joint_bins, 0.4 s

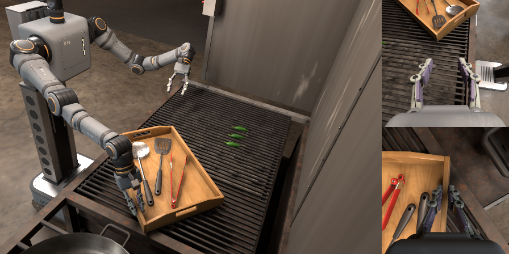R joints 69 19 24 5 -69 -159, 748 -445 40, 39 -15 -91, -59 -80 -12, 13. L joints 36 25 87 76 -105 121, 573 193 134, 13 -75 -65, -99 -17 0, 60. Torso joints 676. Camera 1083 -987 869, -26 76 -59, 91 40 11

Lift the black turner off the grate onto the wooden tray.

131 127 123 123 129 130 0 128 128 128 128 128 128 145 128
